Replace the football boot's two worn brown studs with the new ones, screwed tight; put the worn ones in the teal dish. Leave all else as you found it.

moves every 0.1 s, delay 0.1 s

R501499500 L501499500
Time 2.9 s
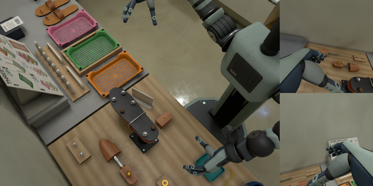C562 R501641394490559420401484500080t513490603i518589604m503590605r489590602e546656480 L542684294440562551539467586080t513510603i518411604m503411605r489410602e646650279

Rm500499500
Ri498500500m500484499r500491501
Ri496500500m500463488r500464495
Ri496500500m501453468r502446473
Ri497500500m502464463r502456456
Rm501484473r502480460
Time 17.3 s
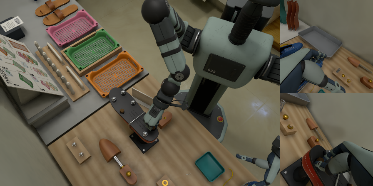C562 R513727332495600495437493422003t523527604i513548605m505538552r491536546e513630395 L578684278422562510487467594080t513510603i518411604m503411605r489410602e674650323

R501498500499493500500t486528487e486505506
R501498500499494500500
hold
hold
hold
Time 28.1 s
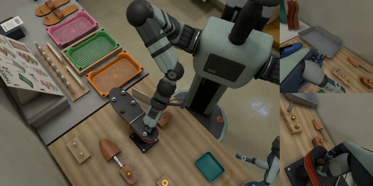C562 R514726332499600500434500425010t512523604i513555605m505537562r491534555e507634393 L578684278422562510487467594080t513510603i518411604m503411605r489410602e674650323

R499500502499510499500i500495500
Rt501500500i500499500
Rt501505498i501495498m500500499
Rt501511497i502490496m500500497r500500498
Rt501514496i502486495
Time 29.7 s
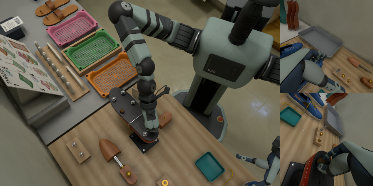C562 R514726331500600500538500408004t514527604i513552605m505537554r491535548e482654415 L578684278422562510487467594080t513510603i518411604m503411605r489410602e674650323

R500501503501441499500t499511497r500501499
R501501503502441500500
R501501503502441500500
R501501503502441500500
R501500502501442500500
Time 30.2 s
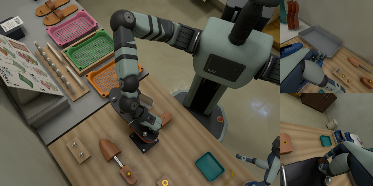C562 R514726331500600499599500487004t512528604i513552606m505537553r491536547e490649395 L578684278422562510486467594080t513510603i518411604m503411605r489410602e674650323

R501500502501442501500i503484494m500501499
R501500502501447501500
R501500502501461501500
R500500502501476501500t500507498i501491497
R499500502501488500500t500502499i500499500
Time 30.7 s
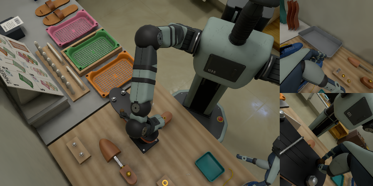C562 R514726332500600499574500567005t512527604i513551605m505538552r491536547e511644376 L579684278422562510487467594080t513510603i518411604m503411605r489410602e674650323

Rt500501500i500501501
R499500502500500500500t500501500i500502500
R500500502500505501500t500500499
R500500502500512501500t500499500i500501500
R500500501500523500500t500496500i499504500
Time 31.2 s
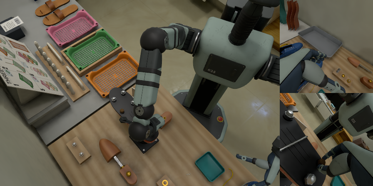C562 R514726332500600500573500569008t512525604i513553605m505538552r491536547e510644376 L578684278422562510487467594080t513510603i518411604m503411605r489410602e674650323

R499500502499540500500t501494500i500506500m500500502r500499503e463505529
R498500502499552500500t501495500m500499504r500499504
R498499503499557499500m500499507r500500505
R499499502499558499500i500501500m500500505r500499505
R500499501499558500500m500500505r500499504
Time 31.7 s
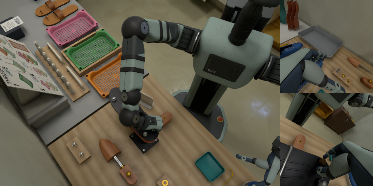C562 R514726332500600500600500496016t512519604i513559605m505537558r491535552e491647398 L578684278422562510487467594080t513510603i518411604m503411605r489410602e674650323

R500499501499558500500m500499504r500499503e478509545
R500499501499558500500
R499499501499559500500e493503527
R500499500499558500500
R500499500499557500500
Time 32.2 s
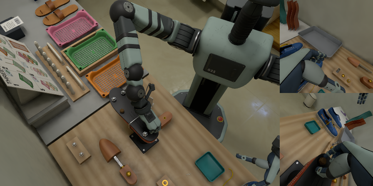C562 R514726332500600500546500411016t512519604i513559605m506536562r491534555e485648415 L578684279422562510487467594080t513510603i518411604m503411605r489410602e674650323

R501499499499554501500e518480481
R501498499499552501500t500501500i500498500e523481468
R501498499498551500500t500505500i500495500
R501498500498551500500
R502498500499542500500t500504500i500495500
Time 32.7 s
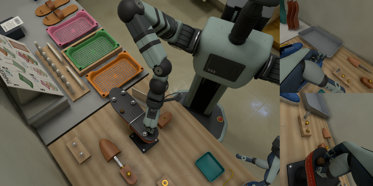C562 R514726332500600500455500411012t512521604i513557605m506536562r491534555e501636399 L578684278422562510486467594080t513510603i518411604m503411605r489410602e674650323

R502499500499530500500t500504500i500495500
R500500501499517500500i500495500
Rt500504500i500494500
Rt500502499i500497499
Rt501507498i501493497m500500499r500500499
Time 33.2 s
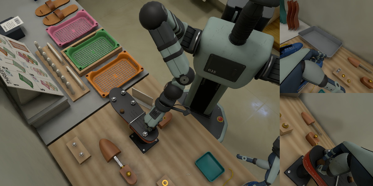C562 R514726332500600500425500434006t512525605i513551606m506536562r491534555e511632392 L578684278422562510487467594080t513510603i518411604m503411605r489410602e674650323

Rt501513496i502488495m500500497r500500497
R500500502500495500500t501515495i502487495
R500499502500486500500m500500497
R499500502501473500500m500500497r500500498e465512524
R499500502501460500500t501513496i502486495r500500498
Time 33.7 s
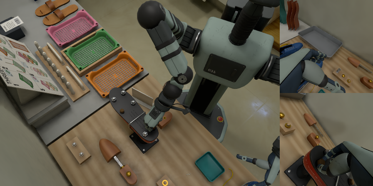C562 R514726332500600500435500424004t513526604i513551605m506536559r491534552e504634397 L579684278422562510487467594080t513510603i518411604m503411605r489410602e674650323

R498500502501452500500m500500497r500500498
R499500503501449500500
R499501503501448500500m500500497r500501498
R500501502501446499500
R500501502501443499500
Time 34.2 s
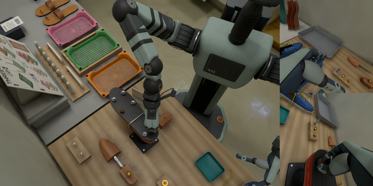C562 R514726331500600500515500401004t514527604i513552605m506537555r491535549e484650415 L578684278422562510487467594080t513510603i518411604m503411605r489410602e674650323

R500501503501441500500t499511497m500501498r500501498
R500501503501441500500
R500501503501441500500
R500500503502441500500
R501500503502441500500
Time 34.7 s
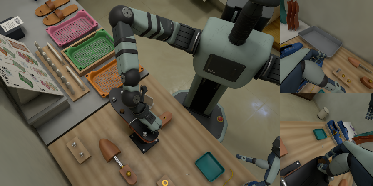C562 R514726331500600499593500463004t513528604i513552606m506538553r491536547e487650402 L578684278422562510486467594080t513510603i518411604m503411605r489410602e674650323

R501500502502442500500
R501500502501442500500
R501500502501445500500
R501500502501458501500
R500500502501473501500t500508497i502489496
